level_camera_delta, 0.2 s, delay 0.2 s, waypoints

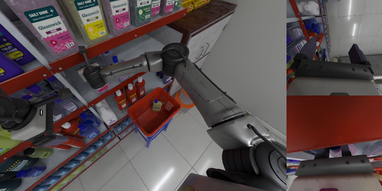R -299 385 419, -59 36 72, 78 0 63, 32. L -274 336 99, 13 99 7, 44 1 -90, 94. Base. Camera 979, 0 84 54, 100 0 0

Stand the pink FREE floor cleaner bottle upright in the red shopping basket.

R550500480501510500469 L500500501 B500500500
